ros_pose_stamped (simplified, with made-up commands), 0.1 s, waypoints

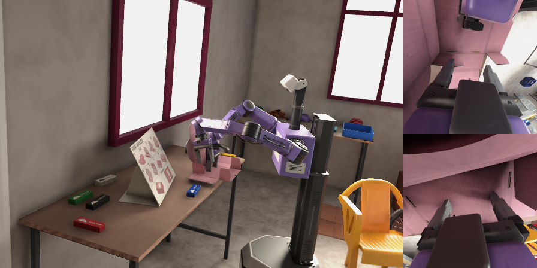R 503 22 15, 1 0 -100, -32 -95 0, 94. L 539 157 97, -27 10 -96, -90 31 29, 70. Base. Camera 490 2154 731, 4 -97 -23, -99 -7 9
right_pose: {position: {x: 0.5026, y: 0.0221, z: 0.0148}, orientation: {x: 0.987, y: -0.161, z: 0.004, w: 0.000}}
right_gripper: {position: 0.0939}
left_pose: {position: {x: 0.5395, y: 0.1566, z: 0.0969}, orientation: {x: 0.574, y: -0.805, z: -0.122, w: 0.083}}
left_gripper: {position: 0.0704}
base: {forward: 0.0000, left: 0.0000, turn_left: 0.000}

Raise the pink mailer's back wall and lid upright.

right_pose: {position: {x: 0.5048, y: 0.0213, z: 0.0197}, orientation: {x: 0.986, y: -0.165, z: 0.001, w: -0.001}}
right_gripper: {position: 0.0940}
left_pose: {position: {x: 0.5429, y: 0.1578, z: 0.0826}, orientation: {x: 0.573, y: -0.803, z: -0.133, w: 0.094}}
left_gripper: {position: 0.0718}
base: {forward: 0.0001, left: 0.0000, turn_left: -0.001}
